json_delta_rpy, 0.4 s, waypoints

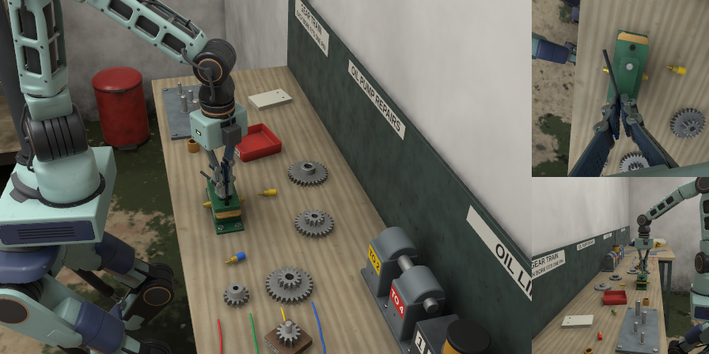R 373 -112 95, 1 0 -100, 82 57 1, 4. Base. Camera 387 -1051 814, 6 80 -60, 100 -8 0

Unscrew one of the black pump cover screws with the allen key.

{"arm": {"position": {"x": -0.2, "y": 0.2, "z": 7.3}, "rotation": {"roll": -0.1, "pitch": 0.1, "yaw": -0.4}, "grip": 0.00}, "base": {"forward": -0.2, "left": -0.2, "turn_left": 0.0}}
